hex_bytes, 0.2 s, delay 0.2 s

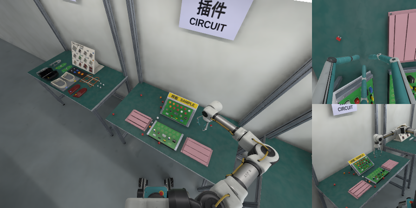R 402 1029 497, -2 100 -1, -92 -2 -39, 33, tips 0 -23 199, 20 12 199, -20 11 199. Base. Camera 1880, 0 81 58, 100 1 0

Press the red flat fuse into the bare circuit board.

7A067584B80A7F69D6CED800800800800800800800800800800800800
